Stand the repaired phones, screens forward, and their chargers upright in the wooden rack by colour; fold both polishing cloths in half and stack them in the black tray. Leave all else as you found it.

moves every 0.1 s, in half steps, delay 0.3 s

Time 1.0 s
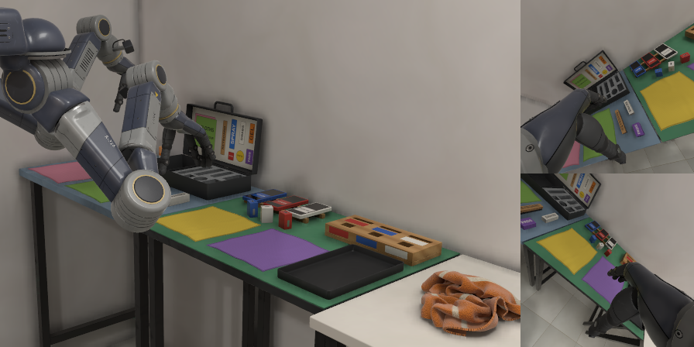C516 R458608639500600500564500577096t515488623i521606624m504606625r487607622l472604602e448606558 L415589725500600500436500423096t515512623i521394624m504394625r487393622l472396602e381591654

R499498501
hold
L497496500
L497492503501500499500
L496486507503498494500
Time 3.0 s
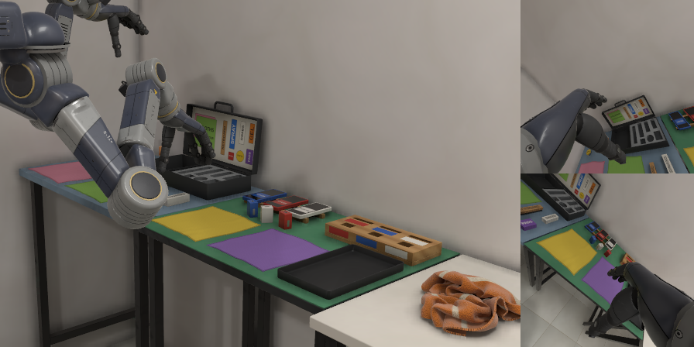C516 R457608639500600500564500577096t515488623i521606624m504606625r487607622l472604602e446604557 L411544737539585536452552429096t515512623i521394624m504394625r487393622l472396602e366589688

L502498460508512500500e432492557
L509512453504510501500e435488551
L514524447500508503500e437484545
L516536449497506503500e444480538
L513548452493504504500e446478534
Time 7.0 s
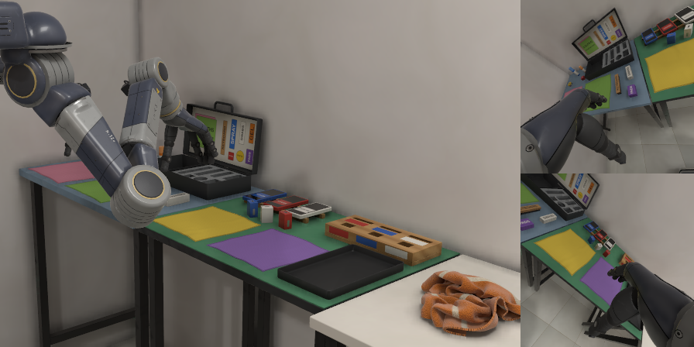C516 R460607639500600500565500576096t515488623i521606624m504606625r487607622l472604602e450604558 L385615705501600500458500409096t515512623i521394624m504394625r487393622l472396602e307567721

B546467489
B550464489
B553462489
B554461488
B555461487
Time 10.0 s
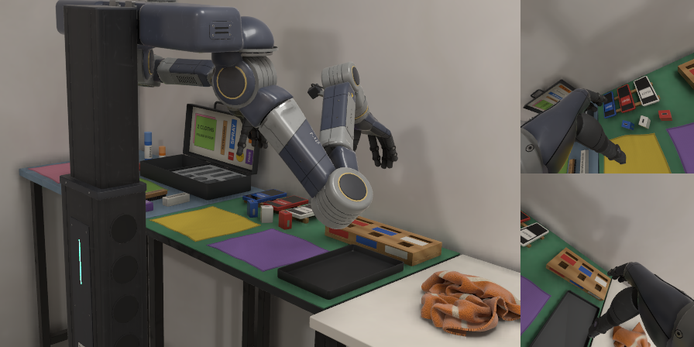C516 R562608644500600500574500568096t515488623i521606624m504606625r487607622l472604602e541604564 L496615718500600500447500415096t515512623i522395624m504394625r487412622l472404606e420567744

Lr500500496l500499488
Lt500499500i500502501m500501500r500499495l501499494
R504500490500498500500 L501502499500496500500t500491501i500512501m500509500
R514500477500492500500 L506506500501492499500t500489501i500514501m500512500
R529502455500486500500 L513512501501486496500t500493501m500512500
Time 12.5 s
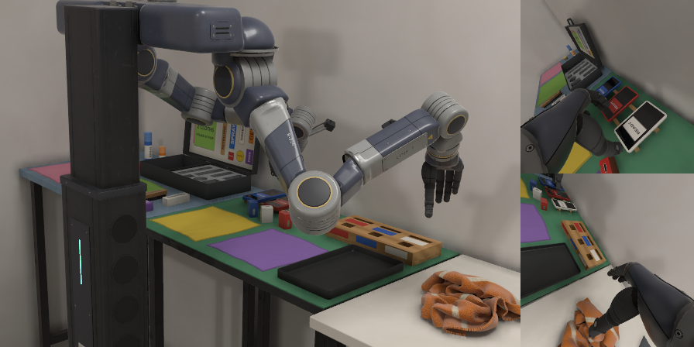C516 R592616600500600500529500596096t515488623i521606624m504606625r487607622l472604602e526601545 L527643724516598513552503415074t515498624i524408625m506408625r490459566l479461560e463590722

L513524507500488497500
L506514506500494497500
hold
hold
hold
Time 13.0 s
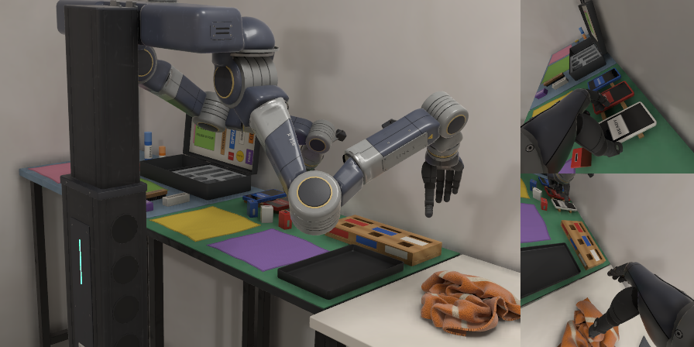C516 R592616600500600500529500596096t515488623i521606624m504606625r487607622l472604602e526601545 L533651726517597516568501426074t515498624i524408625m506408625r490459566l479461560e469591716

hold
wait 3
R494496500
hold
hold
L497500500
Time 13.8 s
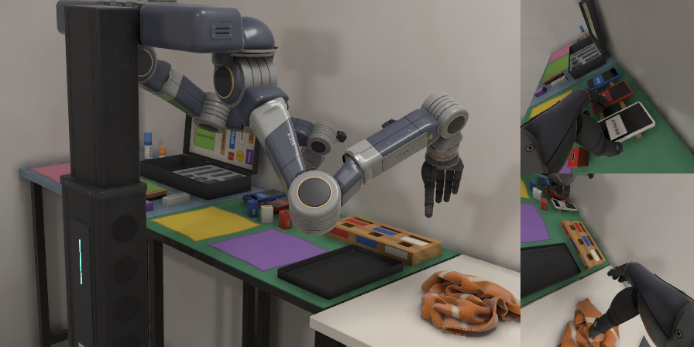C516 R592616600500600500529500596096t515488623i521606624m504606625r487607622l472604602e526601545 L533652726518597516568500427074t515498624i524408625m506408625r490459566l479461560e469591715

L497506500
L497512497
L497520497
L496526499
L496528499
L496526499
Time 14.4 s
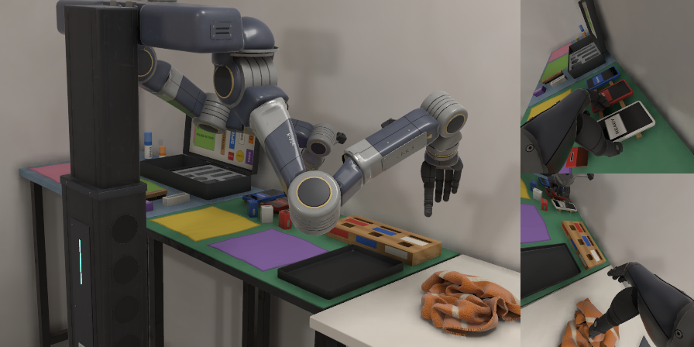C516 R592616600500600500529500596096t515488623i521606624m504606625r487607622l472604602e526601545 L534653726518597516568500427074t515498624i524408625m506408625r490459566l479461560e469592715

L497518500
L497510500
L497504500
hold
hold
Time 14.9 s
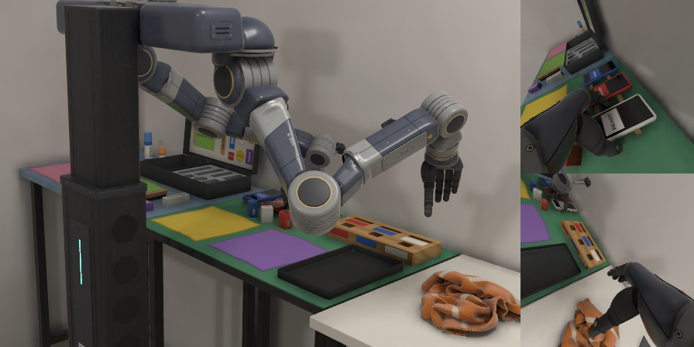C516 R592616600500600500529500596096t515488623i521606624m504606625r487607622l472604602e526601545 L533660726518597516568500427074t515498624i524408625m506408625r490459566l479461560e469594712

hold
hold
hold
L496498502
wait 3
Lt500491500i500509500m500508500
Lt500487500i500513500m500512500
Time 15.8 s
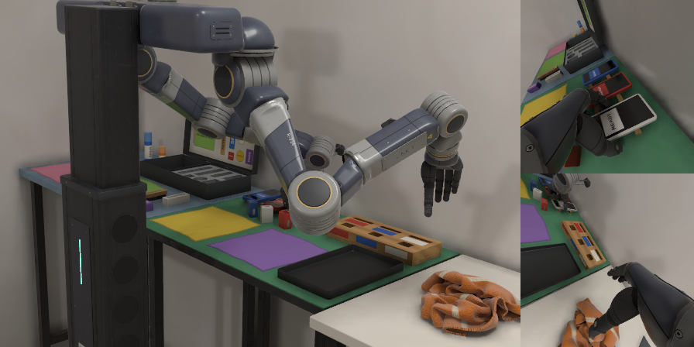C516 R592616600500600500529500596096t515488623i521606624m504606625r487607622l472604602e526601545 L533661726518597516568500427074t515498624i524408625m506408625r490459566l479461560e469594712

Lt500488500i500512500m500512500
Lt500494500i499502500m500501499
Lt501478497i499508499m500507498r500500497l500500498
Lt502463492i498515498m500514496l501500497
L497496500t503462491i499519498m500517496r500500497
L497492500t504461490i498523497m500521495r500500497l501499497
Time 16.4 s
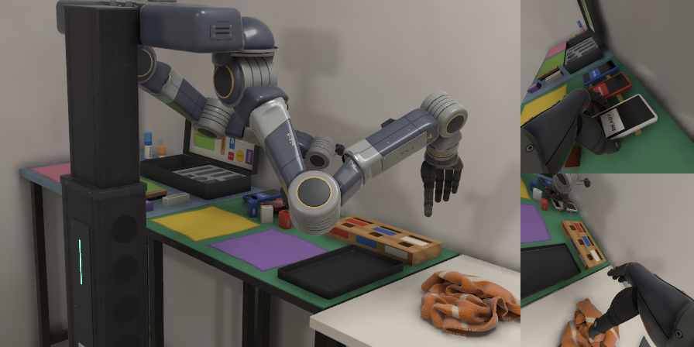C516 R592616600500600500529500596096t515488623i521606624m504606625r487607622l472604602e526601545 L533661726518597516568500427060t515491624i524416625m506416625r490459566l479461560e469594712

L500484497500502500500
L504476493501506501500r500500497l500500498
L514472486504512504500t503460490r500500497l500500498e520480497
L525470474507520507500
L533470465507526510500t503462490i499521497m499519496r499499497l500499498
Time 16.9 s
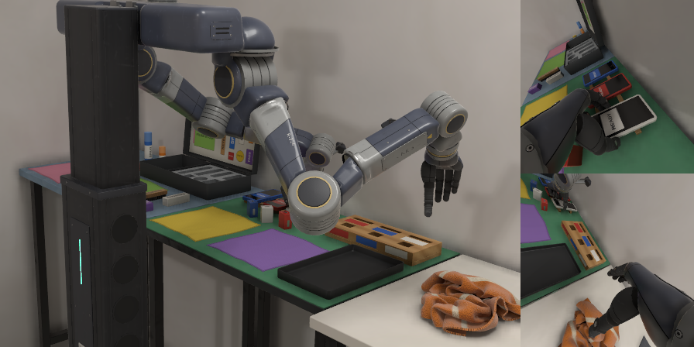C516 R592616600500600500529500596096t515488623i521606624m504606625r487607622l472604602e526601545 L534659725518597516567500426058t515489624i524416625m506416625r491460561l479460555e469594713

L540472461509530511500t503463491i499520497l500499498
L541472459509532511500t503464492m500518497
L540472458509534511500t503465492i498519497r500499499l500499499
L539472459509534511500i498519498m500517497r500498499
L539472459507534510500t503466493i498518498m499517496
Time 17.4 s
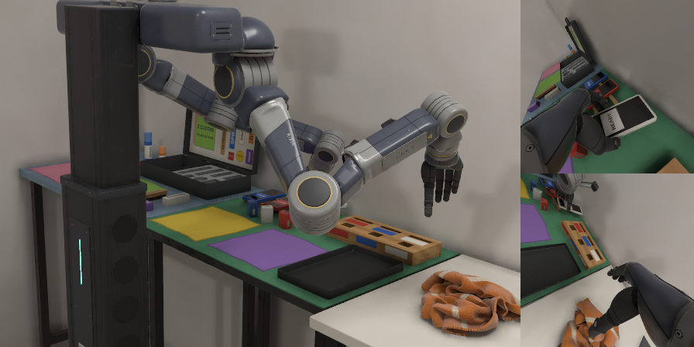C516 R592616600500600500529500596096t515488623i521606624m504606625r487607622l472604602e526601545 L543651717513597519548511413058t515489625i524417625m506416625r490459557l479459552e476589708

L541472459507534510500e529474470
L541472459509532511500e530472465
L540470458510532510500e526478464
L539472459510534510500e525480465
L539472459509534511500
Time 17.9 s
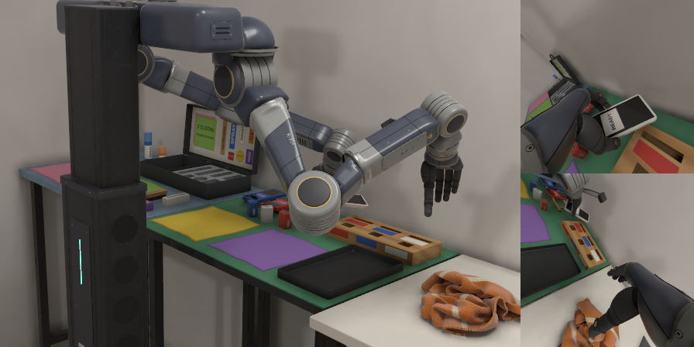C516 R592616600500600500529500596096t515488623i521606624m504606625r487607622l472604602e526601545 L555644706509597523516522404058t515489625i523416625m506416625r490457556l478458551e484583700

L539472459509532511500t503465492i499519497
L539472459507532510500
L540472458507534510500
L540472458509534511500
L539472459509532511500
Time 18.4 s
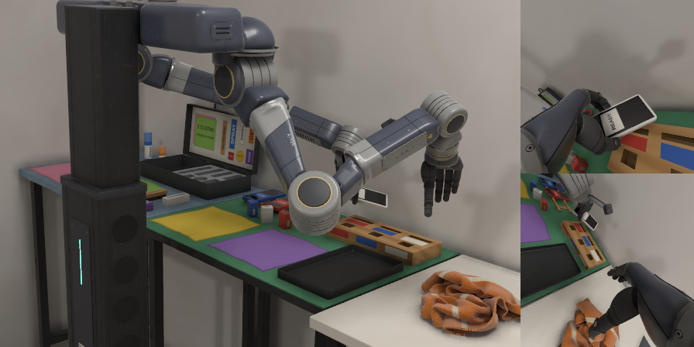C516 R592616600500600500529500596096t515488623i521606624m504606625r487607622l472604602e526601545 L566637694506595530483530406058t515489625i524417625m506416625r490457556l478458551e490577691

L536474462510532510500
L529480467513532510500
L523488473517530508500
L516494477520526508500
L511498483523526508500
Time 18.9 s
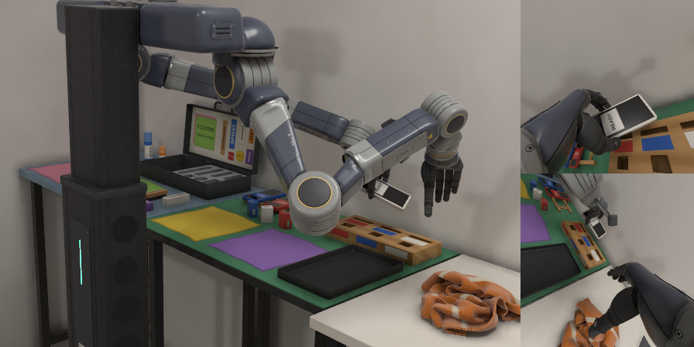C516 R592616600500600500529500596096t515488623i521606624m504606625r487607622l472604602e526601545 L578630684506593536451534420058t515489625i524417625m506417625r490457556l478458551e494573682

L510498484524526506500
L508500483523526508500
L508502483523526508500e500498489
L508502486524526506500
L508500486523526508500
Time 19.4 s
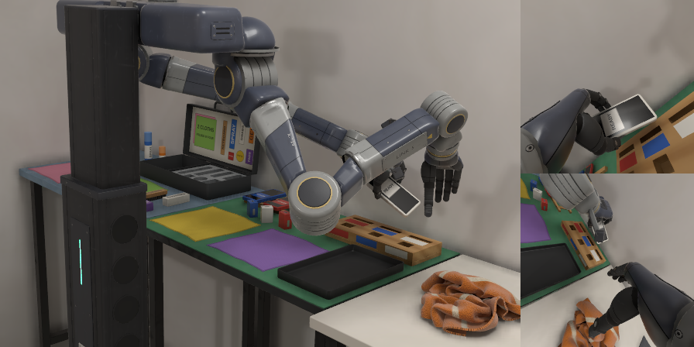C516 R592616600500600500529500596096t515488623i521606624m504606625r487607622l472604602e526601545 L583629678510584553430543444058t515490625i524417625m506417625r490457556l478458551e494573677

L508500486523526508500
L508498486523526508500
L508500486523526508500
L508500486523526508500
L508500486523526508500
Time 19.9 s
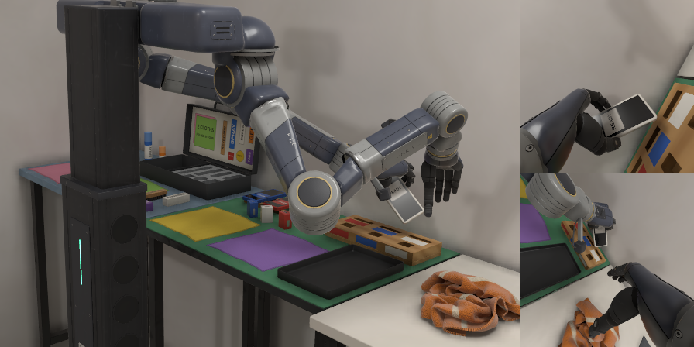C516 R592616600500600500529500596096t515488623i521606624m504606625r487607622l472604602e526601545 L587630674519570568414546477058t516490625i524417625m506417625r490457556l478458551e494574676

L507500487524526506500
L507502487524526506500
L508502486523526508500
L508500486523526508500e502490504
L508498488523526508500
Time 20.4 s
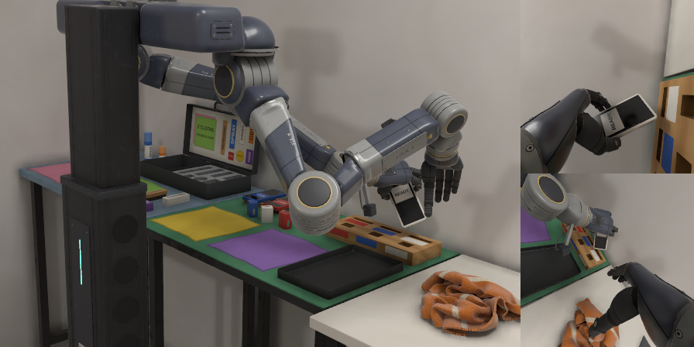C516 R592616600500600500529500596096t515488623i521606624m504606625r487607622l472604602e526601545 L591630671533555577409541510058t516490625i524417625m506417625r490457556l478458551e494574677

L508498488523526508500
L508500488523526508500t501465492i499518498
L508500488523526508500
L508500488523526508500
L507502487523526508500e498504514
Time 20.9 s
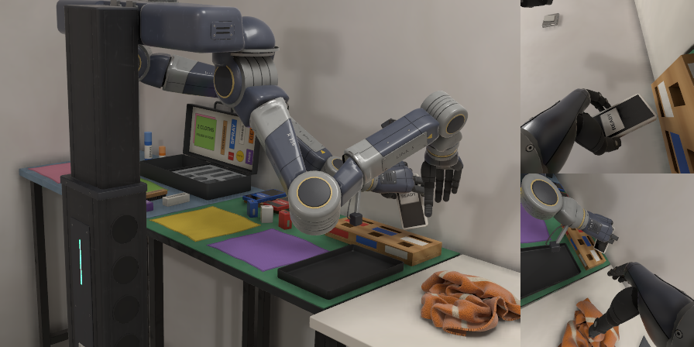C516 R592616600500600500529500596096t515488623i521606624m504606625r487607622l472604602e526601545 L594630667547542577412529537058t516490625i524417625m506417625r490457556l478458551e494572679

L508502488523526508500e496506516
R497498500 L510506493523524508500e495510511
L514510494521524507500e496512504
L513514495517520505500
L510512498511512503500
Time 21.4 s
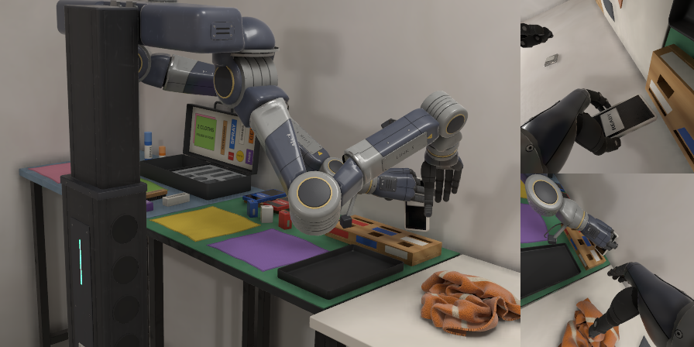C516 R592616600500600500529500596096t515488623i521606624m504606625r487607622l472604602e526601545 L598631664564529571424509565058t515489625i524417625m506417625r490457556l478458551e494572684

L504508498507508501500
hold
hold
L497498500
hold
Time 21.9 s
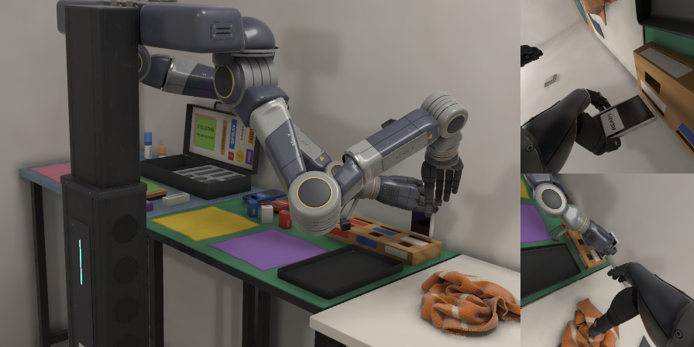C516 R592616600500600500529500596096t515488623i521606624m504606625r487607622l472604602e526601545 L602634663571524566432499573058t515489625i524417625m506417625r490457556l478458551e493574682

hold
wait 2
L497498500497498500500
L496502499
L494506497
L494506497497500500500
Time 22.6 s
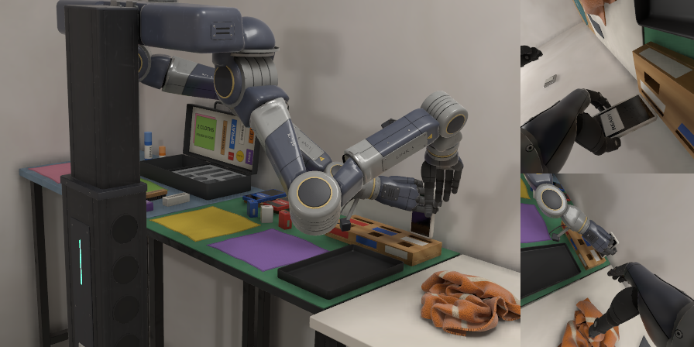C516 R592616600500600500529500596096t515488623i521606624m504606625r487607622l472604602e526601545 L602634663571524566432500573058t515489625i524417625m506417625r490457556l478458551e493574682

L496506499
L497508500500500500500
L496508499
L496508499
L497506500
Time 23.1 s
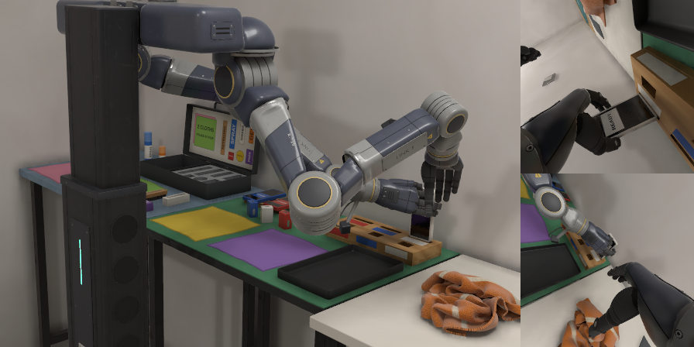C516 R592616600500600500529500596096t515488623i521606624m504606625r487607622l472604602e526601545 L602637663570526566431501573058t515489625i524417625m506417625r490457556l478458551e493576681

L497506500
L497508500
L496508499
L496506499
L496506499e494518494
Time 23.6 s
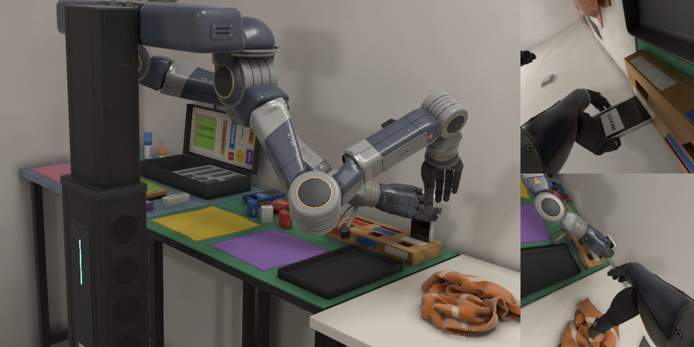C516 R592616600500600500529500596096t515488623i521606624m504606625r487607622l472604602e526601545 L602639662570525566431501573058t515489625i524417625m506417625r490457556l478458551e493578679

L496506502
L496506502
hold
hold
hold
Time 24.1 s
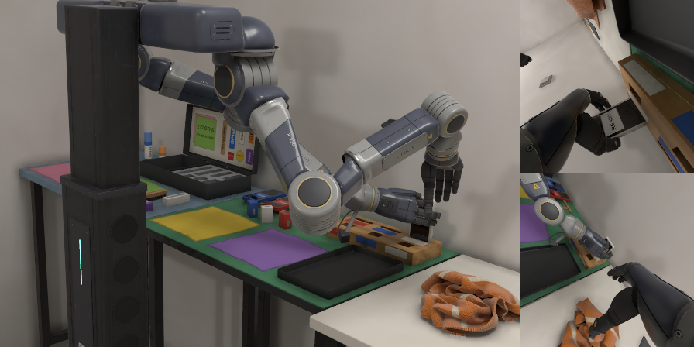C516 R592616600500600500529500596096t515488623i521606624m504606625r487607622l472604602e526601545 L601642662570525566431500573058t515489624i524417625m506416625r490457556l478458551e491581678

Lt501482498i499509499m500509499
Lt501500500i500501500m500501500
Lt500501500i500498500m500499500
Lt500502500i500497500m500497500
Lt500502500i500496500m500496500
Lt500508499i500493500m500493500r500501502l500501501
Lt500505500i500497500m500496500r500503503l500500503
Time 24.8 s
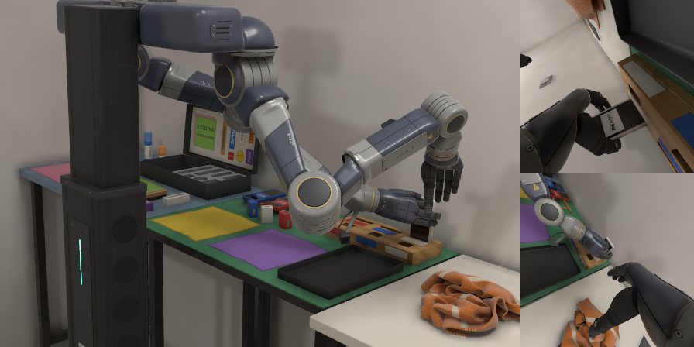C516 R592616600500600500529500596096t515488623i521606624m504606625r487607622l472604602e526601545 L601642662570525566431501573062t515493624i524415625m506415625r490457556l478458551e491582678

Lt500502500m500499500r500502506l500501503
L491496497t500498500r500501504l501502506
L481492491499498499500
L469490487496494499500r500500502
L454488487490490496500r500500502l500500502
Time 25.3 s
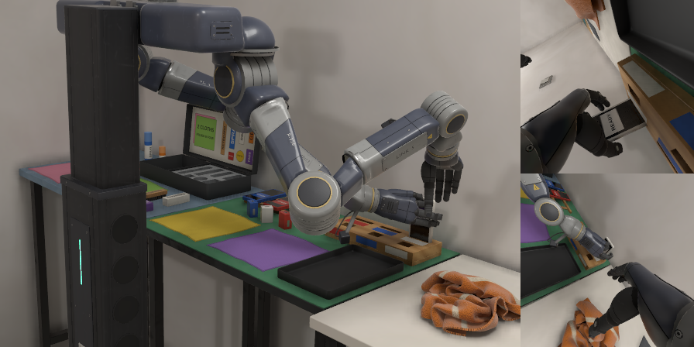C516 R592616600500600500529500596096t515488623i521606624m504606625r487607622l472604602e526601545 L601642662570525566431500573072t514497624i524410625m506410625r490460561l478460555e491582678

L445490497484484496500r500500502
L445494508480478495500r500500502
L445496517476474494500r500500502
L445498520474472492500e492508520
L448498520477472492500r500500501
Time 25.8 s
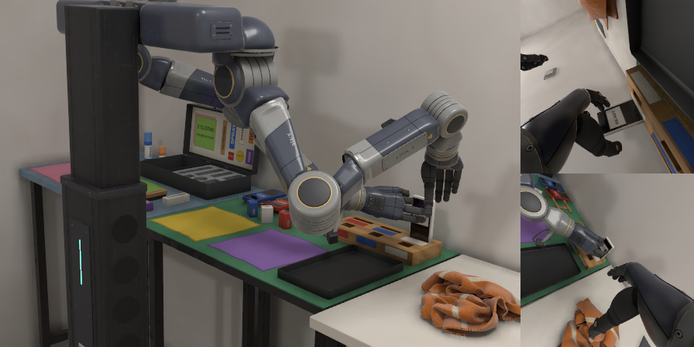C516 R592616600500600500529500596096t515488623i521606624m504606625r487607622l472604602e526601545 L590640660564530570425509565071t515496624i524410625m506410625r490460564l478461559e491580685

L448496520477474492500
L447496518476474494500
L445498520476472494500
L445498520476472494500
L447496521476474494500e486512517
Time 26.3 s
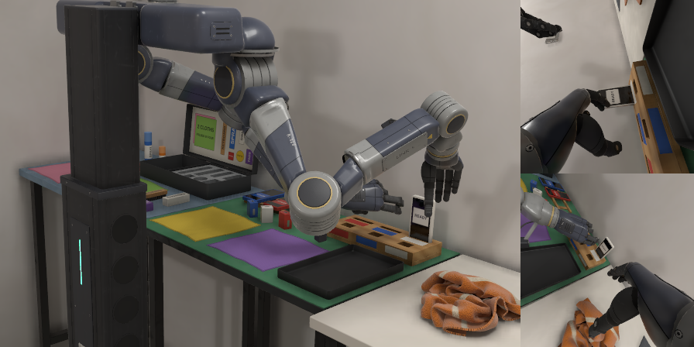C516 R592616600500600500529500596096t515488623i521606624m504606625r487607622l472604602e526601545 L574640666547546576412529537071t515496624i524410625m506410625r490460566l478461559e487584693

L447498521476474494500e486510517
L447498521477474492500
L448498523479474493500
L453498527480472492500
L458500535480470489500
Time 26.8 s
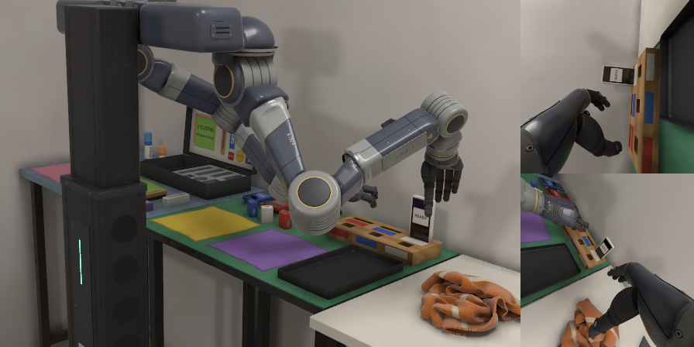C516 R592616600500600500529500596096t515488623i521606624m504606625r487607622l472604602e526601545 L559641672532561573409540506071t515496624i524410625m506410625r490460566l478461559e482588699

L463502542484470488500
L467502549486470486500e482514516
L469502550486470486500e481512517
L469502550487470485500e476516516
L469504550487470485500e475516515
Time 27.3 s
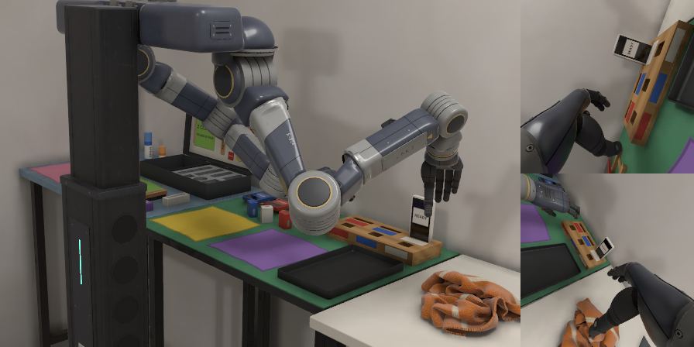C516 R592616600500600500529500596096t515488623i521606624m504606625r487607622l472604602e526601545 L549641680520570568415547477071t515496624i524410625m506410625r490460566l478461559e477593703

L469504550487470485500e475516515
L469504550487470485500e475516515
L469504553487470488500e472514515
L469502553487470488500e472514515
L467502552487470485500e472514515
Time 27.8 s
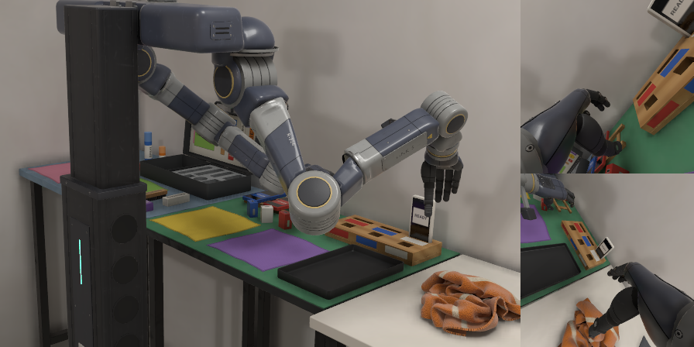C516 R592616600500600500529500596096t515488623i521606624m504606625r487607622l472604602e526601545 L539643696512578562436553445071t515496624i524410625m506410625r490460566l478461559e468598709

L469504550487470485500e471514513
L469504550487470485500e471512511
L467502552487470485500e469512512
L467502552486470486500e469512512
L467504552486470486500e471512511
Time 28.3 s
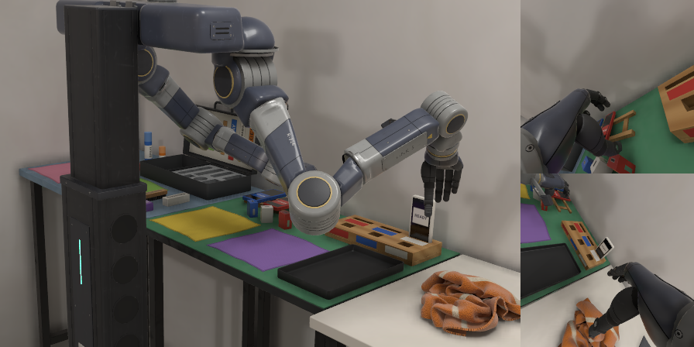C516 R592616600500600500529500596096t515488623i521606624m504606625r487607622l472604602e526601545 L532644708506584554459552425071t515496624i524410625m506410625r490460566l478461559e462602713

L467504552487470485500e471510511
L469504550487470485500
L469504550486470486500
L467502552486470486500
L467502552487470485500
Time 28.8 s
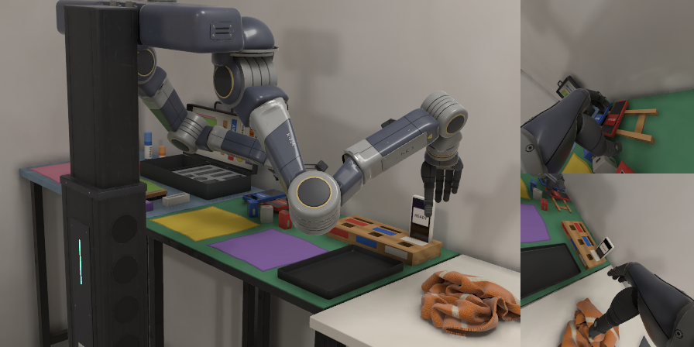C516 R592616600500600500529500596096t515488623i521606624m504606625r487607622l472604602e526601545 L523646723504590544490544411071t515496624i524410625m506410625r490460566l478461559e452605716

L467504552487470485500
L467504552487470485500e475504506
L467504552487470485500e476502508
L466504553486470486500e478502506
L466504550486470486500
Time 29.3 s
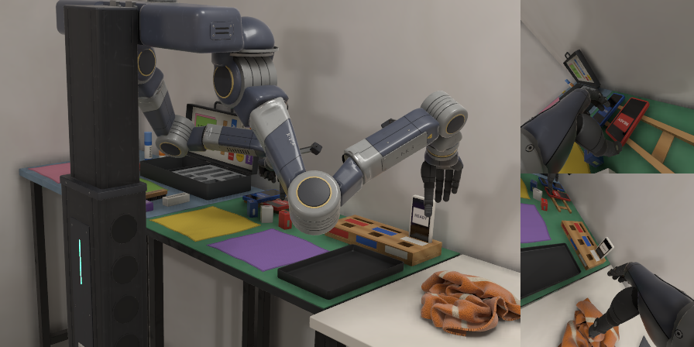C516 R592616600500600500529500596096t515488623i521606624m504606625r487607622l472604602e526601545 L514647738507595531526529408071t515496624i524410625m506410625r490460566l478461559e442608718

L466504550487470485500
L465504552487470485500
L469506550486472486500
L474510547487476488500
L480512539493480490500e496496507
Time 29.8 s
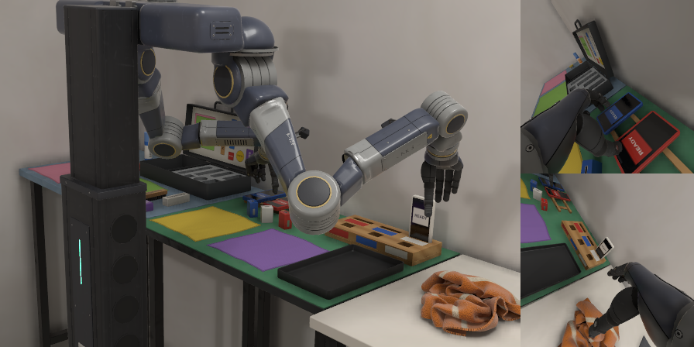C516 R592616600500600500529500596096t515488623i521606624m504606625r487607622l472604602e526601545 L507649751512597522552513415071t515496624i524410625m506410625r490460566l478461559e437609718

L489512526496488493500
L496508513497494497500
L499504504
hold
hold
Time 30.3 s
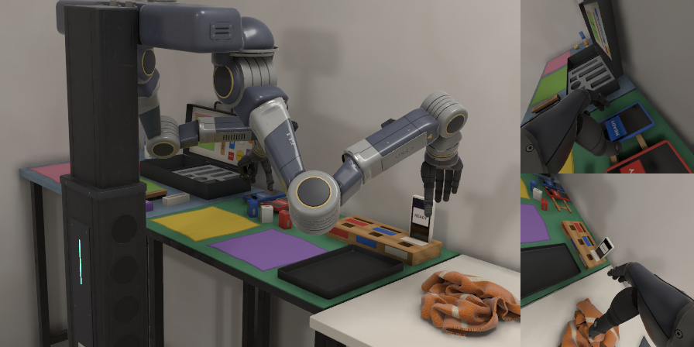C516 R592616600500600500529500596096t515488623i521606624m504606625r487607622l472604602e526601545 L502652761518597516567500426071t515496624i524410625m506410625r490460566l478461559e435609719

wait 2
L497504497t500502500i500498500m500499500
L496512493501500499500
L496520493501498499500
L496526493
L497526494
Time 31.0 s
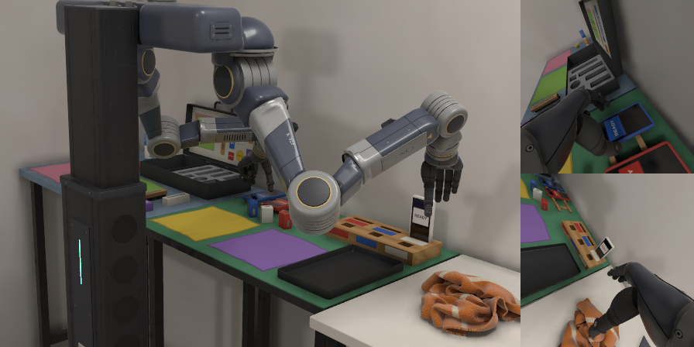C516 R592616600500600500529500596096t515488623i521606624m504606625r487607622l472604602e526601545 L502653761518597516568500426073t514497624i524409625m506410625r490460566l478461559e435609719

L497524497
L496518499
L497510500
L499504499
hold
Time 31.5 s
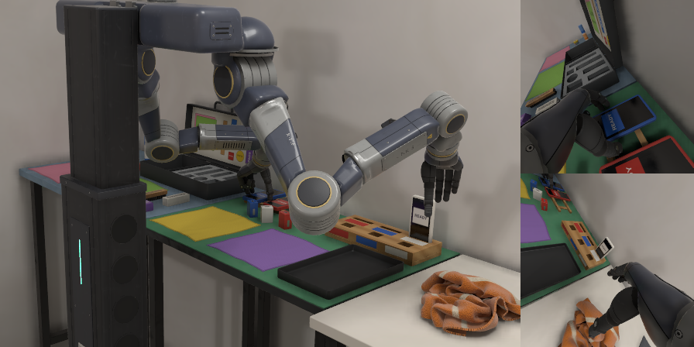C516 R592616600500600500529500596096t515488623i521606624m504606625r487607622l472604602e526601545 L502660759518597517568500427074t514498624i524408625m506409625r490460566l478461559e435612716

L497500500
hold
Lt501495500i500505500m500504500
Lt501487500i500512500m500512500
Lt500487500i500512500m500512500
Lt500496500i499500500m500500499
Lt501482499i499505500m500504499r500500498l501500498
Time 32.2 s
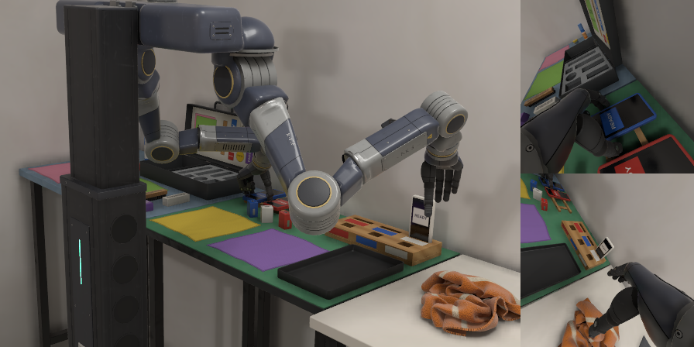C516 R592616600500600500529500596096t515488623i521606624m504606625r487607622l472604602e526601545 L502661759518597517568500427068t515495624i524412625m506412625r490460566l478461559e434612716

Lt502467495i498513499m500512497r500500497
L497498500t503463492i499519498m500518496r500500497l501500497
L497494500r500500497
L497488500t503462490i498523497m499522495r500500497l500500498
L503478497501504501500i498523497r500500497l500500498
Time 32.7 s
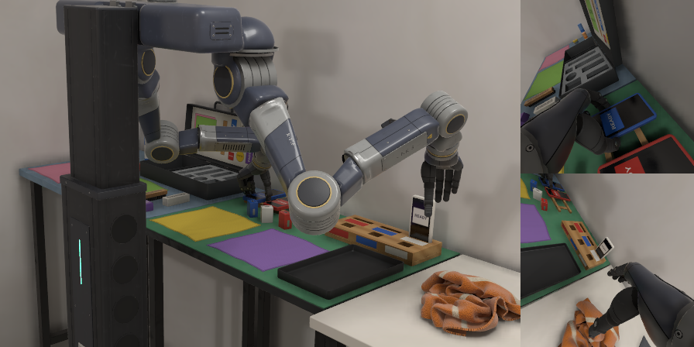C516 R592616600500600500529500596096t515488623i521606624m504606625r487607622l472604602e526601545 L502661759518597517568500427059t515489624i524415625m506415625r490460564l479461558e435612716

L508468491503508503500r500500497l500499498
L514462483506516506500e506486514
L523456475506524508500t503461490i499521497r500499498l500499498
L528454471507528510500
L532454467509532511500m500519496r500499498l500499498
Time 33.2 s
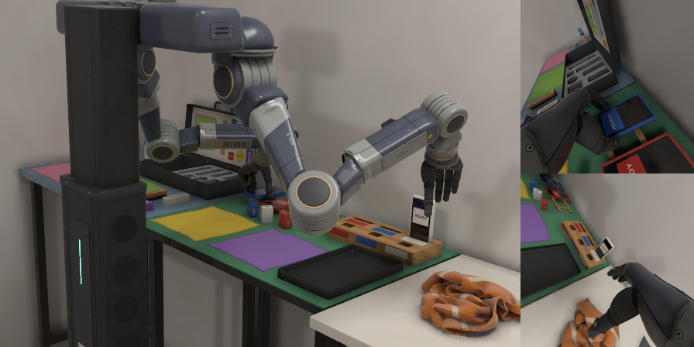C516 R592616600500600500529500596096t515488623i521606624m504606625r487607622l472604602e526601545 L503657758517597517566501425058t515489625i524416626m506416625r490460560l479460554e435611717

L532454464509534511500
L532452467509532511500t503463491i498520497r499499499
L530452468509532511500
L532452467509534511500e522474518
L532454467509532511500t503464491m500518496r500498499e523472519
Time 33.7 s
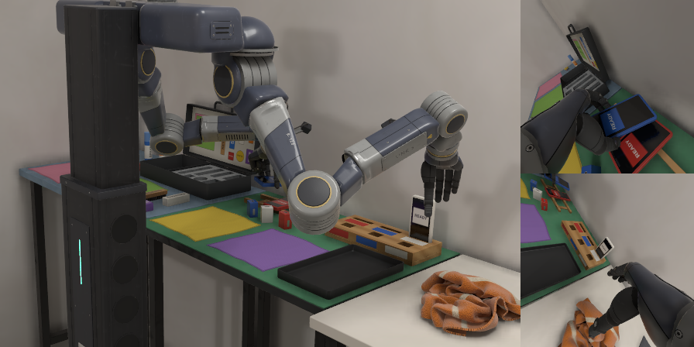C516 R592616600500600500529500596096t515488623i521606624m504606625r487607622l472604602e526601545 L511644750513597520542513410058t515489625i524416626m506416625r490459557l478459552e438607720

L532454467509532511500
L532454467507532510500
L532456467509532511500
L530466465512532511500i499519497
L530476465514530511500i499519498
